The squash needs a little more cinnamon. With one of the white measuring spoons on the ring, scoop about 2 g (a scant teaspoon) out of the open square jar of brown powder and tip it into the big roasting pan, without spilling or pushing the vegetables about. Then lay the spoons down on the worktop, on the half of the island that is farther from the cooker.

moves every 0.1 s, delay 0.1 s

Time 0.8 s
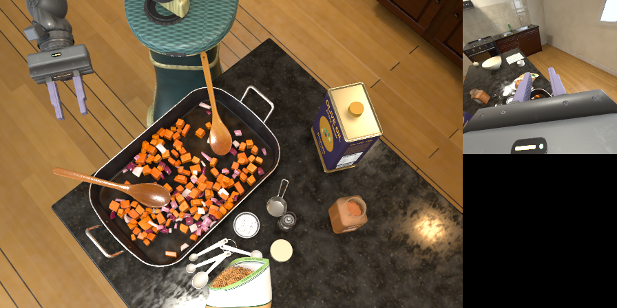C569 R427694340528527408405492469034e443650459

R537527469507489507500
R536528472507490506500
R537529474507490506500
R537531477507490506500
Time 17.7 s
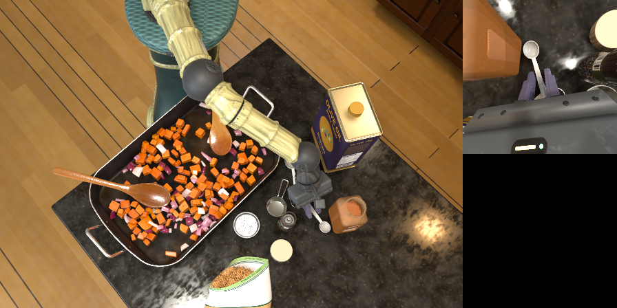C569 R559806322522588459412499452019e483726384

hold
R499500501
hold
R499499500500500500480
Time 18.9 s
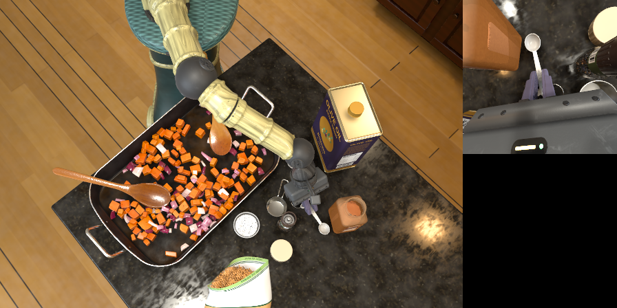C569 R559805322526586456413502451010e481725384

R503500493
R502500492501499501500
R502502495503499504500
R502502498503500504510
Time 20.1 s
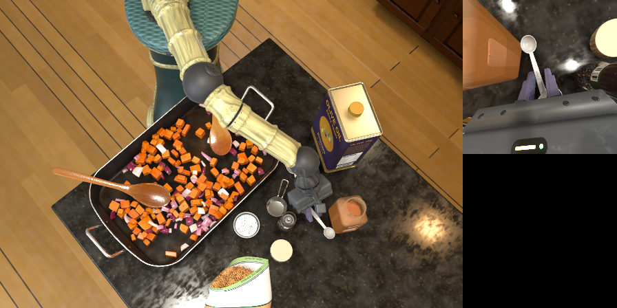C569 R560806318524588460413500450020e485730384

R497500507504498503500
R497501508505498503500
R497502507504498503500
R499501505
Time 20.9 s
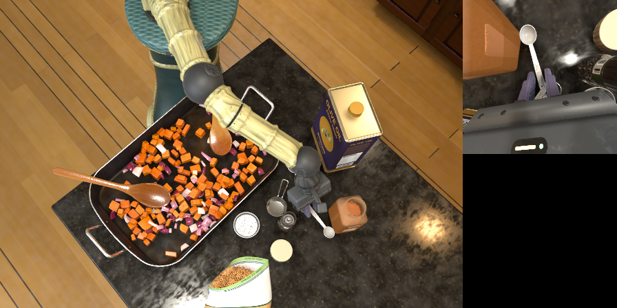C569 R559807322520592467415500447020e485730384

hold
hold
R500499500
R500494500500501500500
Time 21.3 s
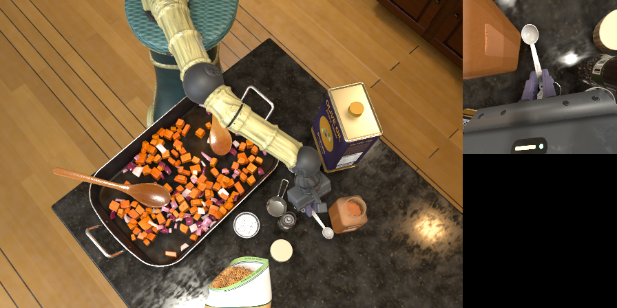C569 R559807322520592466415499447011e485730384

R500488500499503499500
R498480501499504499500
R496477501499505500500
R497484501500504500500
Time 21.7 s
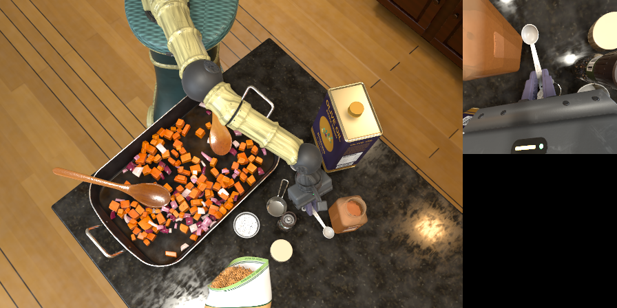C569 R558800322520591464413500451011e484725385

hold
hold
hold
hold
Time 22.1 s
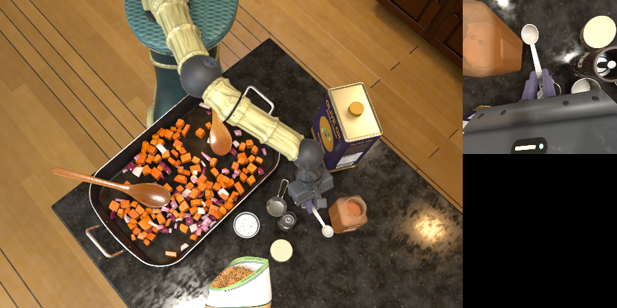C569 R558798322519591464411500454011e484724385

hold
hold
hold
hold
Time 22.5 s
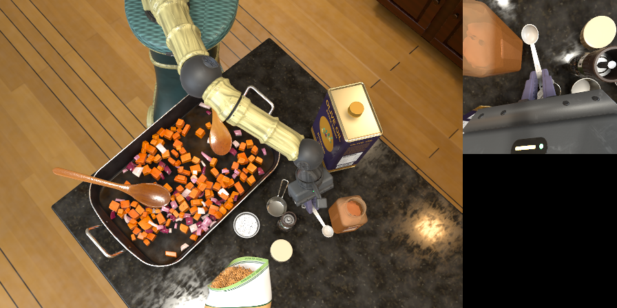C569 R558798322519591464411500454011e484724385

hold
hold
hold
hold
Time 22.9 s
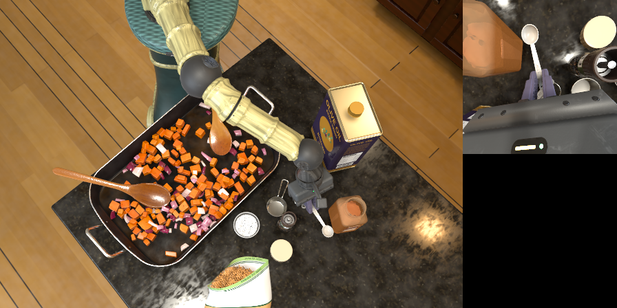C569 R558798322519591464411500454011e484724385

hold
hold
hold
R500498501
R500493501e500492500
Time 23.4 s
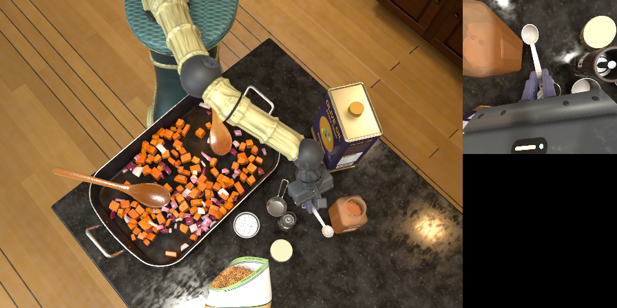C569 R558798322519591464411500454011e484724385

R499485500e500485500
R499479500e500480500
R500475500e500477501
R500473500e500476501
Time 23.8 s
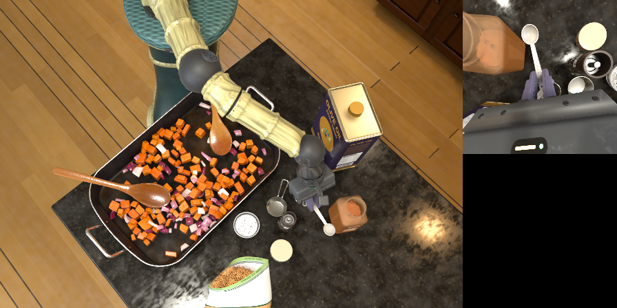C569 R558789322519591464411500454011e484715385

R500478501e500480500
R500483501e500482500
R500481500e500481500
R500480500e500481500
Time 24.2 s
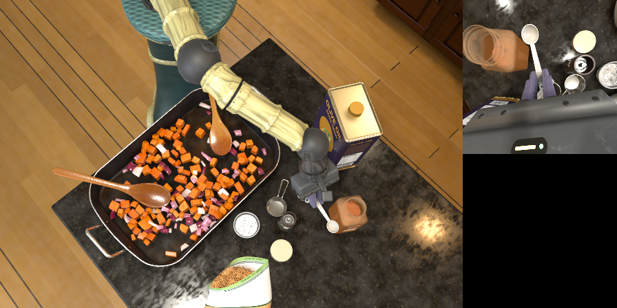C569 R558780322519591464411500453011e484706385

R499481500e500482500
R500484500e500483500
R500483500e500482499
R500486501e500483499
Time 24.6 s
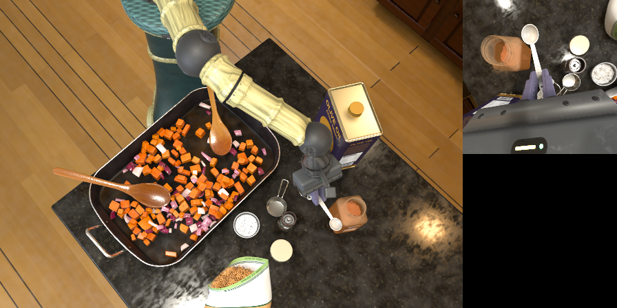C569 R558772322519591464411500454011e484698385

hold
R500499500
hold
hold
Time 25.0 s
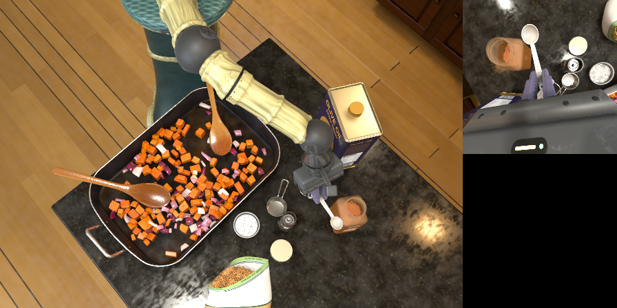C569 R558771322519591464411500454011e484696385

hold
R500487500497493501500
R500477499494485503500
R499475499494483504500
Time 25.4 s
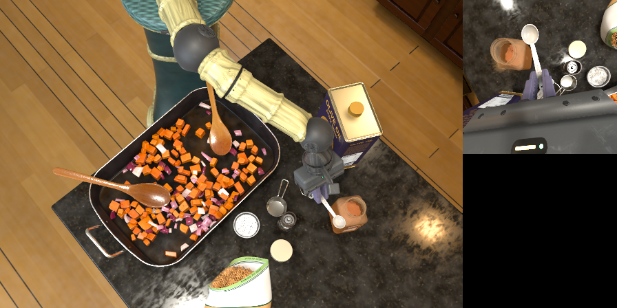C569 R558766322521590462417495444011e482693385

R499479500494483504500
R501483500493483504500
R501486499492483503500
R501487500492483503500
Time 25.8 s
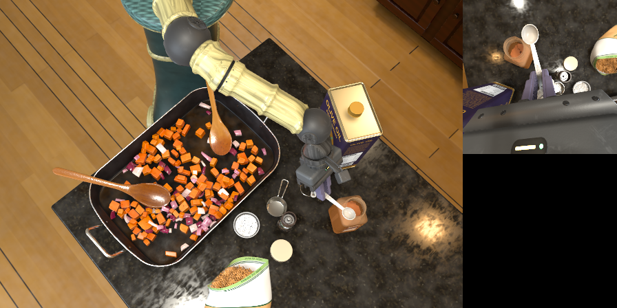C569 R558758321526587459435484426011e478689385

R501489500492483504500
R502490499492484504500
R503491500492484504500
R503491500491484504500
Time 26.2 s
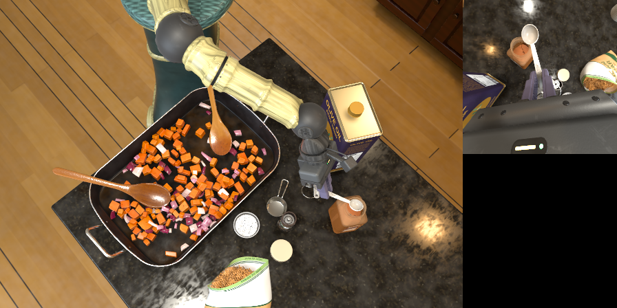C569 R559754321531584455457471415011e474686385

R502491500491484504500
R502492499491484505500
R503493499491484505500
R503493499491485505500
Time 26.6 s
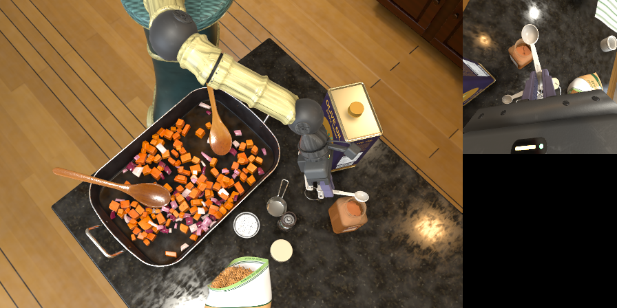C569 R560750321536580452481456412011e472685385

R503493500491485505500
R503494500491485505500
R503494499490485505500
R504494498490485505500
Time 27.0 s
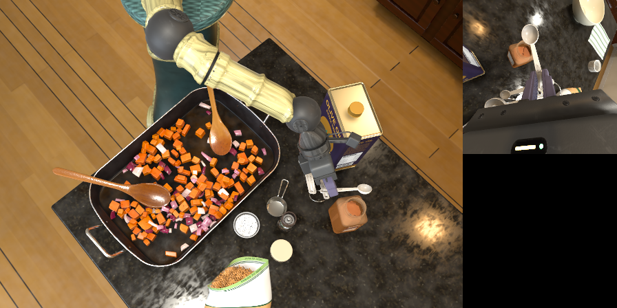C569 R561748320541576450505443418011e470684385

R505494499490485505500
R505495499490485506500
R505495499490486506500
R505495498490486506500
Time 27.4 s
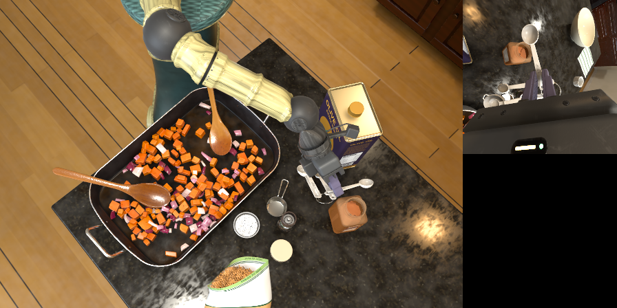C569 R564746320546573449528433431011e469684385

R505496498489486506500
R505496498489486505500
R505496499489486505500
R505496499489486506500
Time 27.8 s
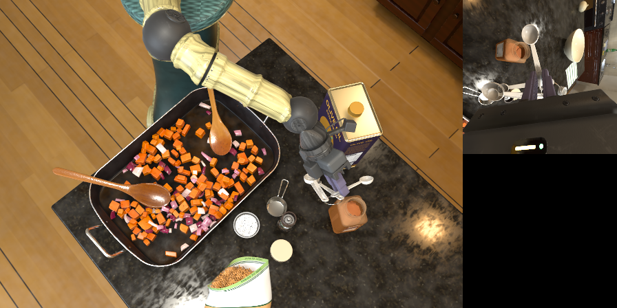C569 R566744319551568448547427451011e469684385

R505496498488487507500
R505496498488487506500
R504497499488487506500
R504497499488487506500
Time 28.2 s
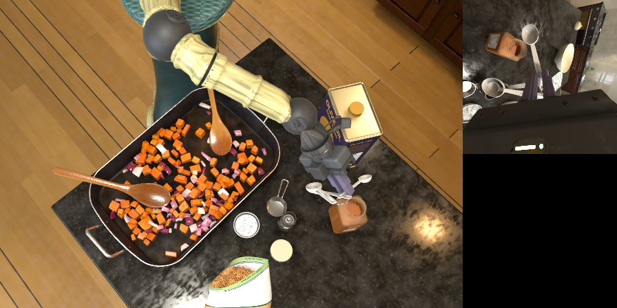C569 R568743318555564447562426476011e469684385

R504497499488488506500
R505497499487488507500
R505497500487488507500
R505497500487488507500
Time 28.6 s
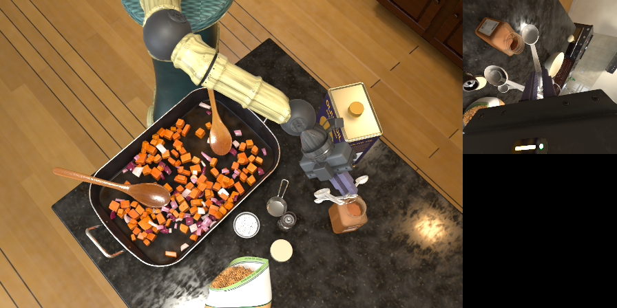C569 R570741318559560446572431502011e469684385

R504498499487488507500
R505498499487488507500
R505498499487489506500
R505498499487489506500
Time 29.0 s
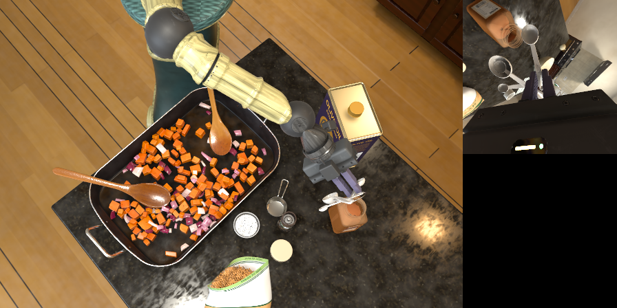C569 R572741317563555445576442529011e471683386

R505499499486489507500
R506499499486490507500
R507500499486490507500
R507500499486490507500
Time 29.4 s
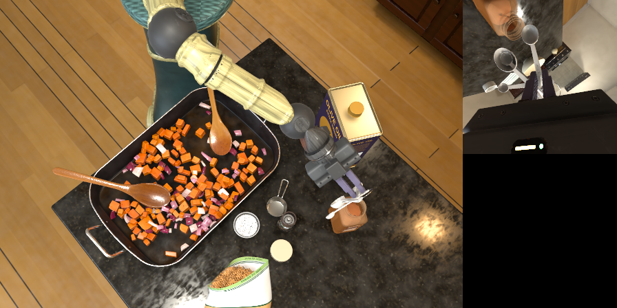C569 R575741317566550445575459552011e472684386

R508501498486490506500
R508501498485491506500
R509502498485491507500
R509503498485491507500
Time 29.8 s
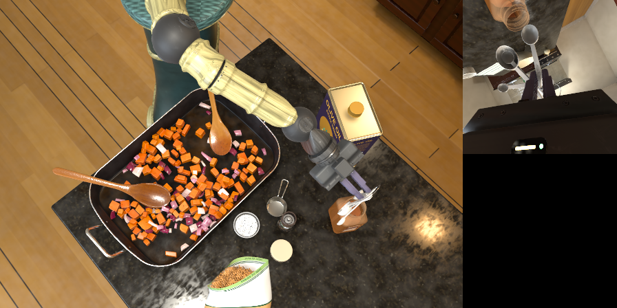C569 R579741316569545444569480569011e474688385

R509502499486492506500
R505501499491495503500
hold
R500499500500500500500
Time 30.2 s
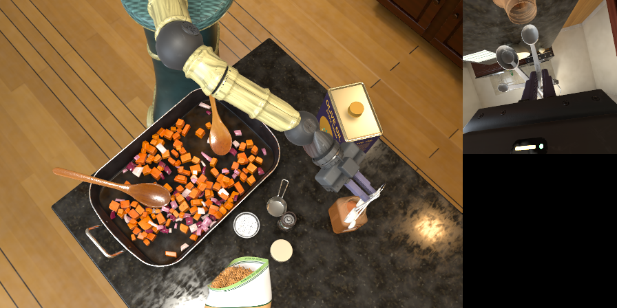C569 R581742315572541444564494577011e474691384

hold
hold
R502501500497498502500
R503503499494497503500
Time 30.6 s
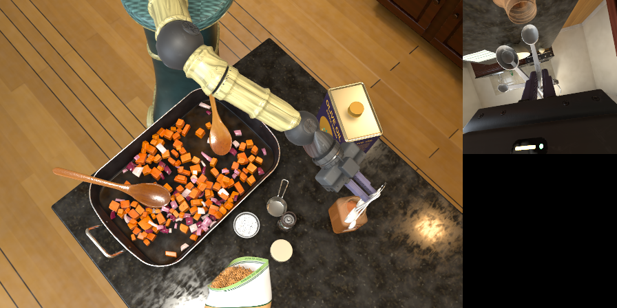C569 R582742315572542444563496577011e475691384

R503503499496498502500
hold
hold
R499499501
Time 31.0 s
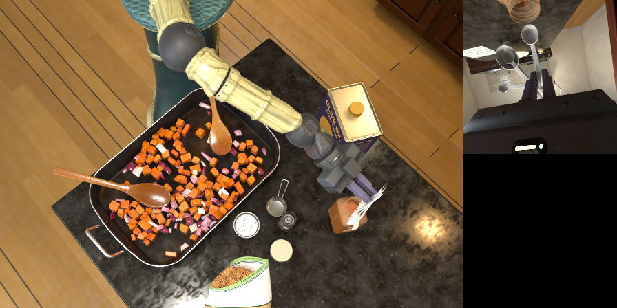C569 R583743315572541444562500579011e476692384

hold
R499503499499500501500
R499508498e497510497
R499515498
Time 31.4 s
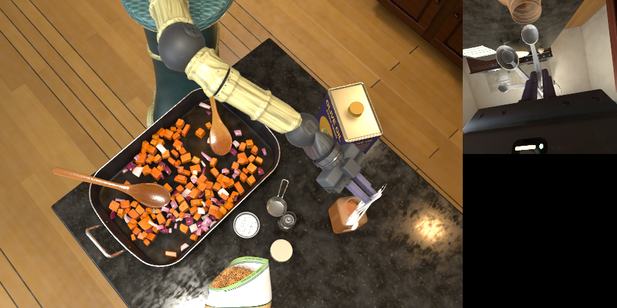C569 R582745315571541443562501579011e475694383

R499520499500500499500
R499524500499500499500
R500525500499500499500
R501526499
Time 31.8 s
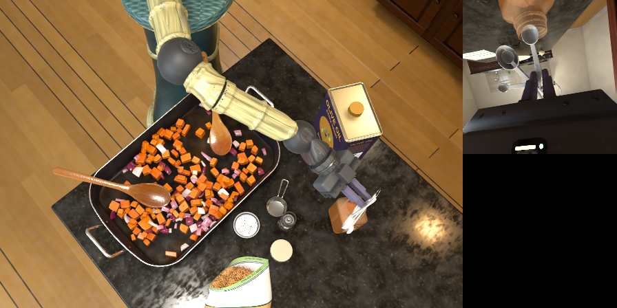C569 R582755315572540443562501579011e474705380

R501527499500500499500
R501525499
R501523499500500501500
R502519500503500504500
